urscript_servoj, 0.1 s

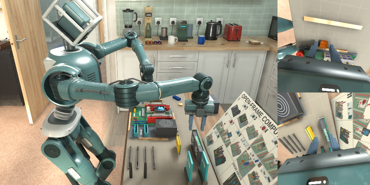R joints 99 31 -99 56 -81 90 -61, 605 -268 143, 0 0 -100, 100 -8 0, 37. L joints 107 37 -120 114 -85 67 157, 403 147 48, 0 0 -100, 100 -8 0, 39. Torso joints 393. Base. Camera 376 -1080 683, -2 91 -42, 100 2 0
servoj([1.7199, 0.5452, -1.7273, 0.9743, -1.4175, 1.5763, -1.0661]) # right
rq_move(168) # right
servoj([1.8595, 0.6519, -2.0925, 1.9870, -1.4885, 1.1712, 2.7487]) # left
rq_move(165) # left
set_torso([0.393])
set_base([0.000, 0.000, 0.0000])

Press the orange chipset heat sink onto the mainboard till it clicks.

servoj([1.6876, 0.5443, -1.7301, 0.9209, -1.4307, 1.5499, -1.1824]) # right
servoj([1.8597, 0.6525, -2.0923, 1.9881, -1.4898, 1.1703, 2.7475]) # left
